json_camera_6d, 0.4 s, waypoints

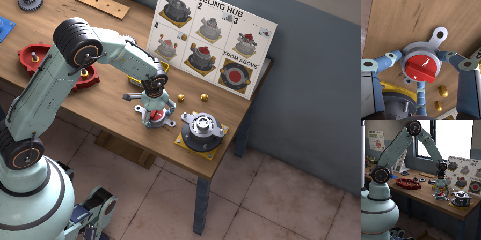R -86 -22 2064, -1 48 88, 45 -78 43, 75, tips 0 -50 147, 38 22 147, -37 21 147. Base. Camera 1834, 1 -47 -88
{"arm": {"position": [-0.086, -0.022, 2.064], "rotation": [-0.895, -0.399, 0.202, 0.447, -0.783, 0.432], "gripper": 0.075, "thumb": [0.000, -0.050, 0.147], "index": [0.038, 0.022, 0.147], "middle": [-0.037, 0.021, 0.147]}, "base": [0.000, 0.000, 0.000]}

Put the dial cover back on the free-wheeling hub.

{"arm": {"position": [-0.086, -0.023, 2.063], "rotation": [-0.896, -0.395, 0.203, 0.444, -0.790, 0.423], "gripper": 0.055, "thumb": [0.000, -0.036, 0.145], "index": [0.021, 0.012, 0.142], "middle": [-0.020, 0.011, 0.142]}, "base": [0.000, 0.000, 0.000]}
